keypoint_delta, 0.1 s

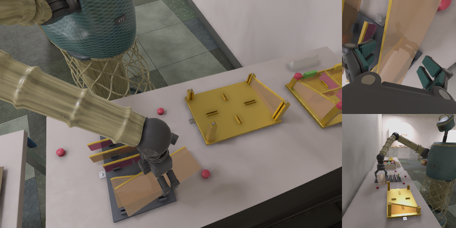R -45 663 242, 1 100 -1, 55 -1 -83, 108. Base. Camera 736, -1 82 58, 100 1 0

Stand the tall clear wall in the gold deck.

R497505498502501500499501499 B500500500
